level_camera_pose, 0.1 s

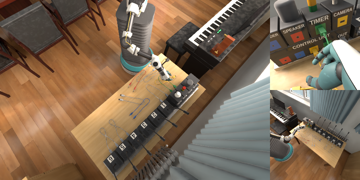R 339 1100 537, 70 70 13, 14 4 -99, 16, tips 15 25 125, 15 69 125, 7 43 74, -10 40 66, -21 39 60. Base. Camera 1199, 0 94 35, 100 0 0
R585775384570570513514504401016t500500500i500500500m500500500r500500500l500500500 B500500500

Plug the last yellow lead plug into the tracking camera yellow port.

R586778387567570525533502406016l501500499
